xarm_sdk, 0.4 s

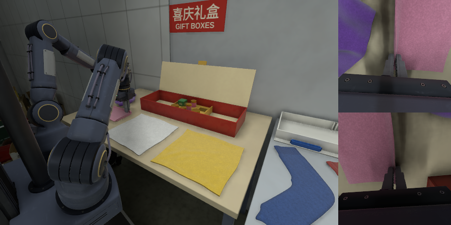R 436 205 22, 0 0 -100, 98 17 0, 5. L 396 402 21, 0 0 -100, -98 -18 0, 4. Base. Camera -6 -614 433, 62 65 -44, 72 -70 -3
right.set_servo_cartesian([436.3, 205.3, 21.8, -179.9, 0.0, 100.0])
right.set_gripper_position(35)
left.set_servo_cartesian([396.4, 401.6, 20.9, 179.8, -0.2, -79.7])
left.set_gripper_position(34)
base.move(0.0, 0.0, 0.0)

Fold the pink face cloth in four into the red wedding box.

right.set_servo_cartesian([443.1, 206.2, 21.1, -179.9, 0.0, 100.0])
right.set_gripper_position(136)
left.set_servo_cartesian([403.9, 403.8, 20.4, 180.1, -0.2, -79.4])
left.set_gripper_position(134)
base.move(0.0, 0.1, 0.0)
